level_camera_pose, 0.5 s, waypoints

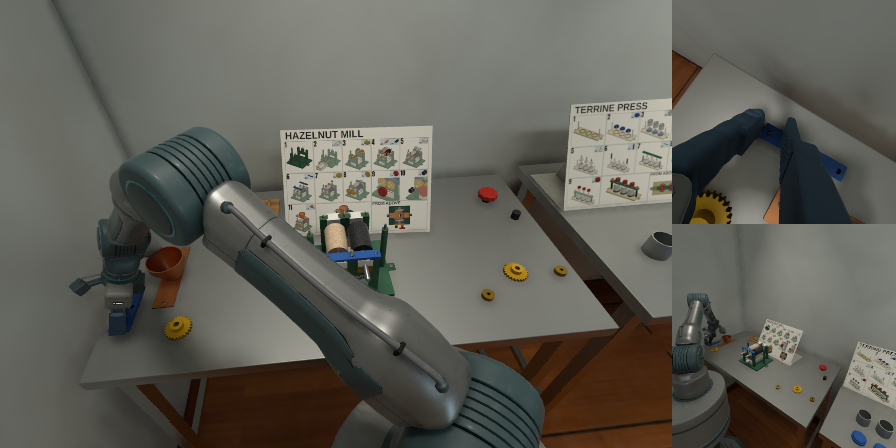R -515 688 450, -38 92 -13, -35 -1 94, 26. Base. Camera 713, -1 67 74, 100 2 0
R371672363462592487465499594026 B500500500

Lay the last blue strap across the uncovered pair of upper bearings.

R376673347463592486465500594026
